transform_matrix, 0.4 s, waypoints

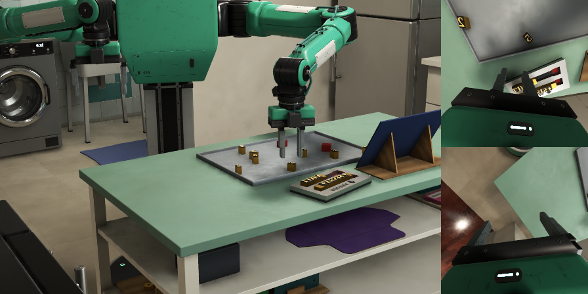R 574 -199 1100, 0 0 -100, 0 100 0, 110. L 699 278 941, 0 0 -100, 0 100 0, 34. Base. Camera 2295 -88 1450, -95 11 -29, 12 99 -2
right matrix: -1.000 0.000 -0.003 0.574 0.000 1.000 -0.001 -0.199 0.003 -0.001 -1.000 1.100; gripper: 0.110
left matrix: -1.000 0.002 0.003 0.699 0.002 1.000 0.001 0.278 -0.003 0.001 -1.000 0.941; gripper: 0.034
base: 0.000 0.000 0.000

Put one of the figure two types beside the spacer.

right matrix: -1.000 0.000 -0.002 0.574 0.000 1.000 -0.001 -0.199 0.002 -0.001 -1.000 1.100
left matrix: -0.757 -0.654 -0.003 0.667 -0.654 0.757 0.000 0.223 0.002 0.001 -1.000 0.939
